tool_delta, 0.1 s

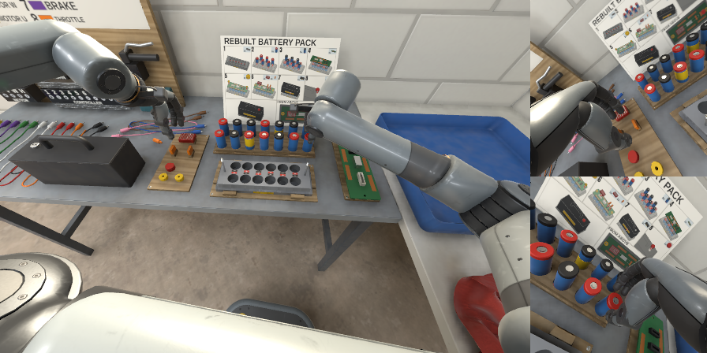R 145 407 499, 0 100 0, 6 0 100, 37, tips 17 20 124, 26 73 125, 6 74 124, -13 40 67. L -248 332 434, 0 100 0, -7 0 -100, 38, tips 17 -19 124, 26 -73 125, 6 -74 124, -13 -41 67. Base. Head 9 52. Camera 495, 0 78 62, 100 0 0

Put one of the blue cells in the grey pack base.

R500500511500500500500t500500500i500499500m500500500r500500499 L500500500500500500501t500500500i500500500m500500500r500500500 B500500500
